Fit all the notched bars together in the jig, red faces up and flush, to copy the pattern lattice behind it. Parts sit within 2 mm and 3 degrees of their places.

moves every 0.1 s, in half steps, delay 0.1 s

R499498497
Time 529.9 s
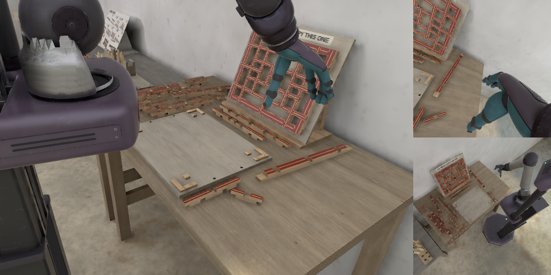C529 R550556405500600500594500535096t515488623i521606624m504606625r487607622l472604602e475432391

hold
Ri501500500r500489501l500498501
Ri502500500m501500500r500458494l502476507
R497500498m502500500r502437467l506446496
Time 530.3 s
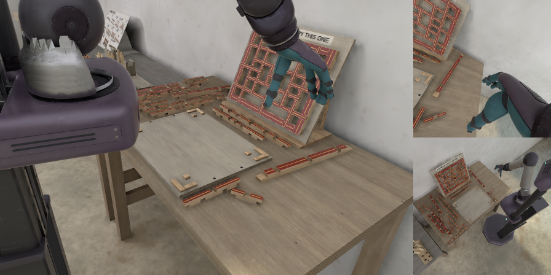C529 R550556405500600500594500535096t515488623i522605624m504606625r487588622l472596606e475432390

Rm502500500r503451448l507440468
Ri501500500l505464455
Rl501491466
Rl500501485
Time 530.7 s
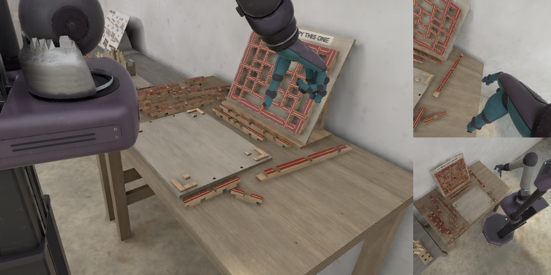C529 R550557405500600500594500535096t515488623i524605624m506606625r490539571l479538565e475432391

Rr500501495
R499504497l500500497
R499516497e500516500
R498532499e500534500
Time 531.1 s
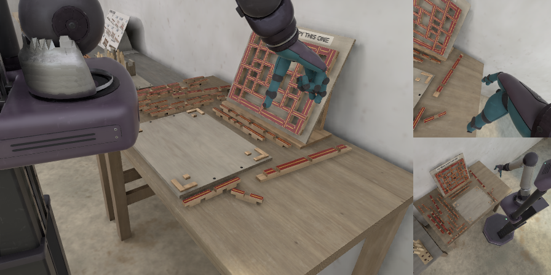C529 R550557405500600500594500535096t515488623i524605624m506606625r490540566l478539560e476433391

R498550499e502550504
R498562499e507558511
R498564499e507560511
R498560499e503558506
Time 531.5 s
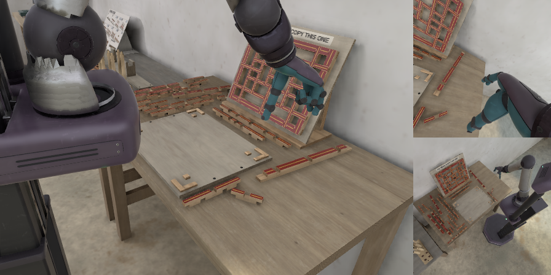C529 R550566405500600500594500535096t515488623i524605624m506606625r490540566l478539559e476439392

R498554496e500554500
R498550496e498552499
R498550496e498552499
R499544497e493550492
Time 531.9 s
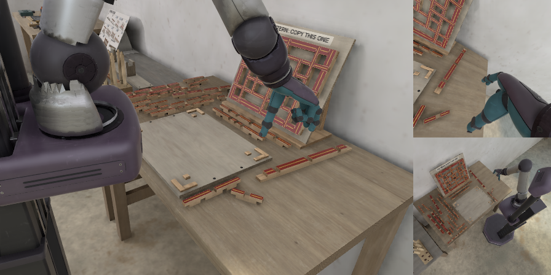C529 R550576405500600500594500535096t515488623i524605624m506606625r490540566l478539559e477451392

R499530497e488538484
hold
hold
hold
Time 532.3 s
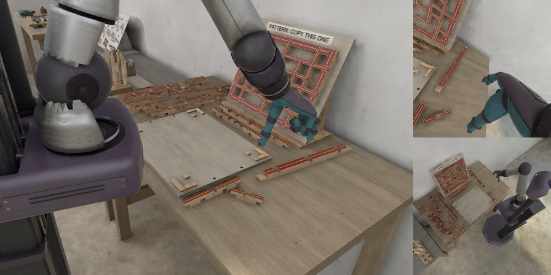C529 R550580405500600500594500535096t515488623i524605624m506606625r490540566l478539559e475456390

hold
R507508511500486500500t500506501i500491501m500493500
R519518527501472498500t500512501i500485501m500488500
R533532547501454498500t500513501i500487500m500488500
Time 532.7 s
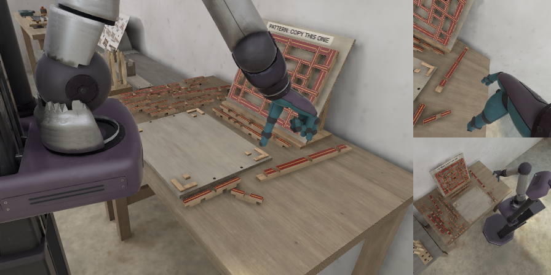C529 R550581406500600500592500539093t515492624i524599625m506602625r490540566l478539559e476456391

R543542562501440498500t500513500i500489500m500488500
R549550572501428498500t500513500i500488500m500488500
R552552574503424499500t500513500i500488500m500488500
R553554577503422499500t500512500i500488500m500488500
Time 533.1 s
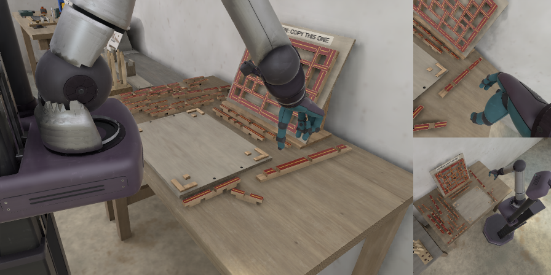C529 R559589418501600500569499572055t515511624i524580625m506584625r490540566l478539559e492465397

R553552577503422499500t500510500i500495500m500488500
R555552578503422499500t500509500i500495500m500495500
R556552576503424499500t500502500i500496500m500495500
R556554576503424499500t500503500
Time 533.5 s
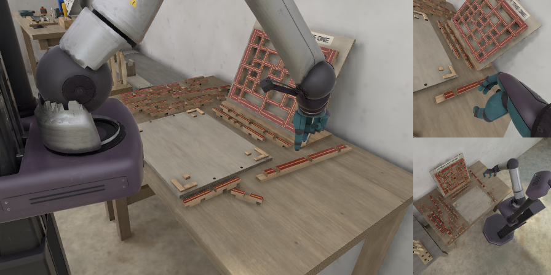C529 R569598432501600501530499595036t515522624i524572625m506573625r490540566l478539559e508478403

R553554577503424499500t500505499i500497499m500495499r500500499
R553556577503422499500t500502500i500499500m500499500r500501500
R552556574503424499500r500500501
R548560569503426499500i500501500
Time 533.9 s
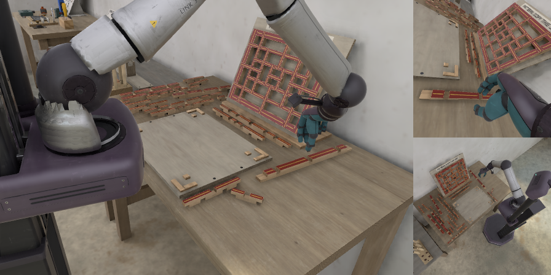C529 R578607445500600502485498599031t515524624i524570625m506570625r490540566l478539559e520498409

R543560562502432501500
R533556547502448501500
R524548535503468499500r500500499
R514530520503484499500
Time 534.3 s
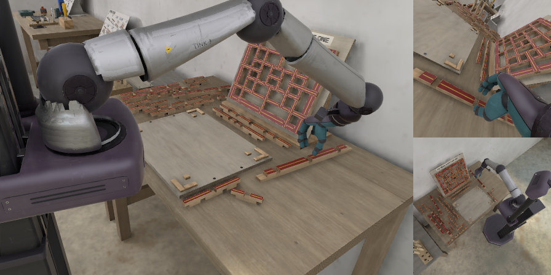C529 R584617454498600503454497589032t515524624i524570625m506570625r490540566l478539559e528522411

hold
R502504501
hold
hold
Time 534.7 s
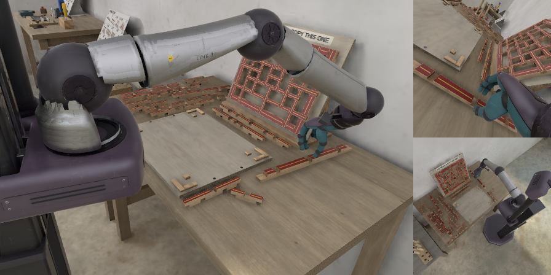C529 R585619456498600503452496587032t515523624i524570625m506570625r490540566l478539559e529526411

R499500497
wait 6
R498496496
hold
hold
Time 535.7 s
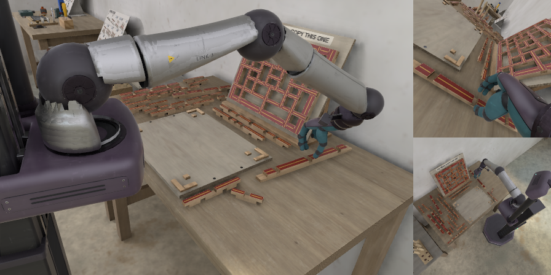C529 R585619455498600503452496587032t515523624i524570625m506570625r490540566l478539559e529526411

hold
R497518498
R498534499
R498546499
